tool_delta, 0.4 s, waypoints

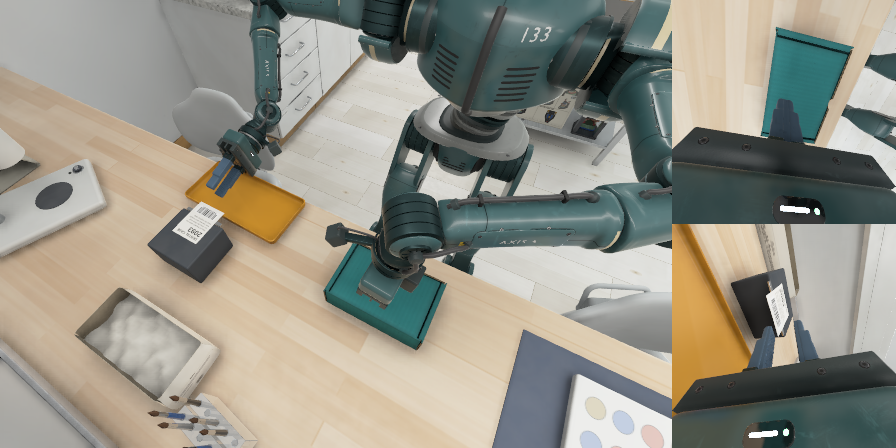R -293 547 466, -49 23 -84, -11 -97 -20, 28. L 47 514 211, -11 99 7, 52 0 85, 0. Base. Camera 646, -4 83 55, 100 5 0

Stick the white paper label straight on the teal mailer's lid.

R505483516474501500500 L500500500
